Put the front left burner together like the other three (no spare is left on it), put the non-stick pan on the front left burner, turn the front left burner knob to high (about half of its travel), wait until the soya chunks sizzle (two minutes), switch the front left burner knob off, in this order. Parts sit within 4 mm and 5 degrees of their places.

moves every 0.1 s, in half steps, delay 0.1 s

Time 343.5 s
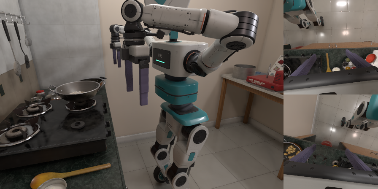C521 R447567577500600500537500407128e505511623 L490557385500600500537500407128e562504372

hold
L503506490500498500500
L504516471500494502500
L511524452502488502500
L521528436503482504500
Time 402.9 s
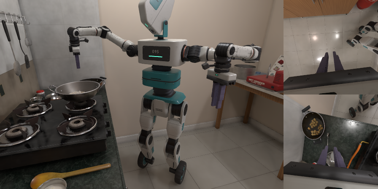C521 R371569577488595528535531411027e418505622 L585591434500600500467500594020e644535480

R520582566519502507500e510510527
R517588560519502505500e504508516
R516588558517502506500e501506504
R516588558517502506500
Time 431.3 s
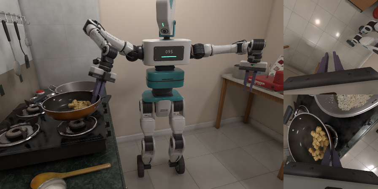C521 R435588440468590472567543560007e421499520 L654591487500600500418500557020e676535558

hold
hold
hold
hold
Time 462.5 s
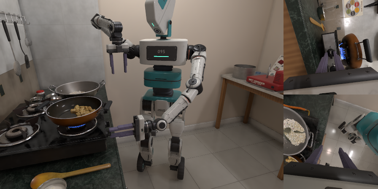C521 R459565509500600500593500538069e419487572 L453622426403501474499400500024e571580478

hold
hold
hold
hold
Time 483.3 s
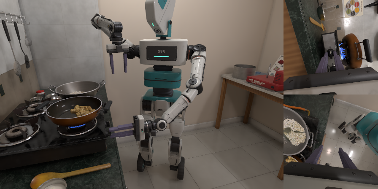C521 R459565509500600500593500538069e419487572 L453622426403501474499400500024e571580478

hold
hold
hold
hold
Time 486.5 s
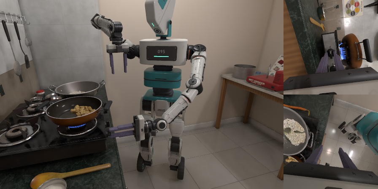C521 R459565509500600500593500538069e419487572 L453622426403501474499400500024e571580478

hold
hold
hold
hold
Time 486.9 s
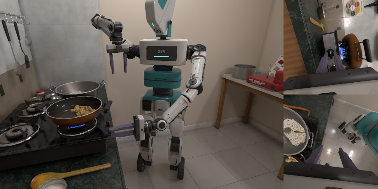C521 R459565509500600500593500538069e419487572 L453622426403501474499400500024e571580478

hold
hold
hold
hold
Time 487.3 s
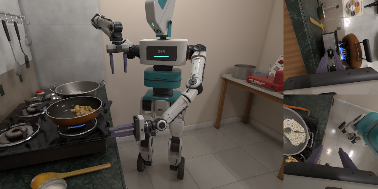C521 R459565509500600500593500538069e419487572 L453622426403501474499400500024e571580478

hold
hold
hold
hold
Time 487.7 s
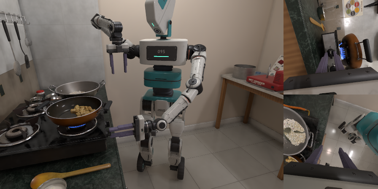C521 R459565509500600500593500538069e419487572 L453622426403501474499400500024e571580478

hold
hold
hold
hold
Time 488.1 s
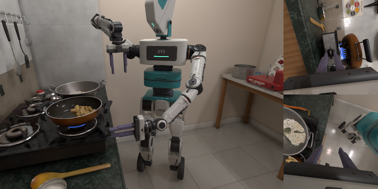C521 R459565509500600500593500538069e419487572 L453622426403501474499400500024e571580478

hold
hold
hold
hold
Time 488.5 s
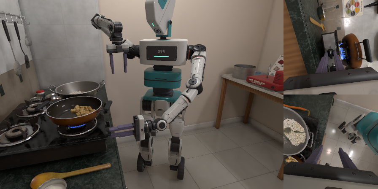C521 R459565509500600500593500538069e419487572 L453622426403501474499400500024e571580478

hold
hold
hold
hold
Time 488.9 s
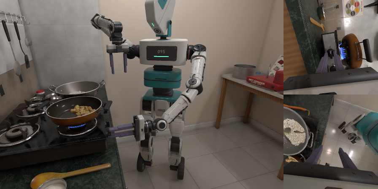C521 R459565509500600500593500538069e419487572 L453622426403501474499400500024e571580478

hold
hold
hold
hold
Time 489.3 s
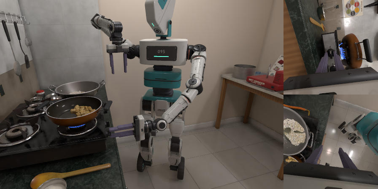C521 R459565509500600500593500538069e419487572 L453622426403501474499400500024e571580478

hold
hold
hold
hold
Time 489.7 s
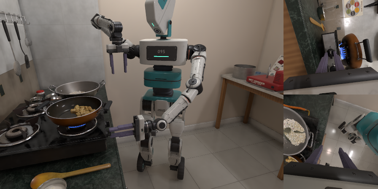C521 R459565509500600500593500538069e419487572 L453622426403501474499400500024e571580478

hold
hold
hold
hold
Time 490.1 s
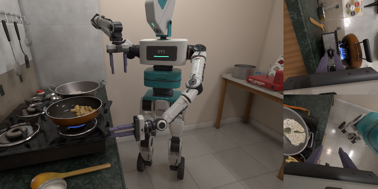C521 R459565509500600500593500538069e419487572 L453622426403501474499400500024e571580478

hold
hold
hold
hold
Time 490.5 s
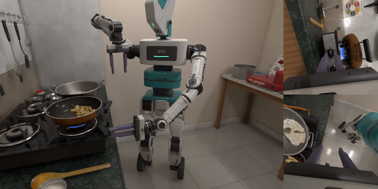C521 R459565509500600500593500538069e419487572 L453622426403501474499400500024e571580478

hold
hold
hold
hold
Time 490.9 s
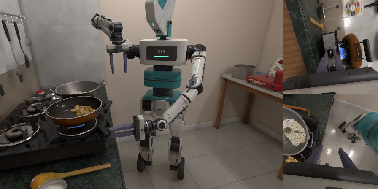C521 R459565509500600500593500538069e419487572 L453622426403501474499400500024e571580478

hold
hold
hold
hold
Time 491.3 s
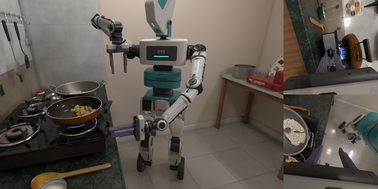C521 R459565509500600500593500538069e419487572 L453622426403501474499400500024e571580478

hold
hold
hold
hold
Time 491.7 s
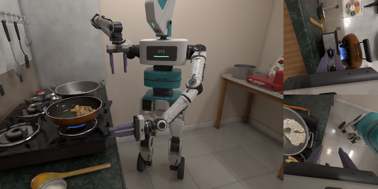C521 R459565509500600500593500538069e419487572 L453622426403501474499400500024e571580478

hold
hold
hold
hold
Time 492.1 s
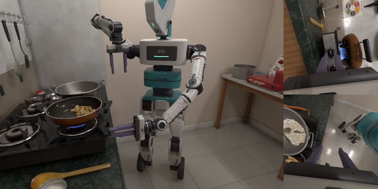C521 R459565509500600500593500538069e419487572 L453622426403501474499400500024e571580478

hold
hold
hold
hold
